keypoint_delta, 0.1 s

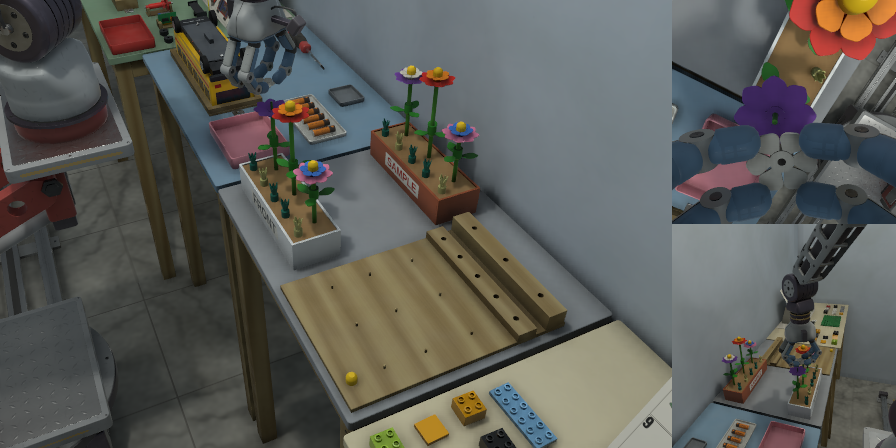R -121 519 974, 0 100 0, -57 -1 -82, 19, tips 18 -19 130, 18 16 130, -18 14 130, -18 -15 130. Base. Camera 734, 0 64 77, 100 0 0

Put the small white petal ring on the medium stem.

R498505505492501489508501513t500501500i500497499m500498499r500503499 B500500500
